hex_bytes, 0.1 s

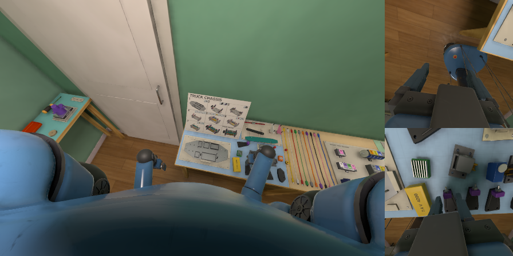R 384 859 219, 0 100 0, 100 0 -5, 36. L -225 823 185, 0 100 0, 99 0 -11, 94. Base. Camera 1727, 0 87 50, 100 0 0

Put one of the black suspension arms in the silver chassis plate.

80480485C8008008009E0800800800800800800000800800800
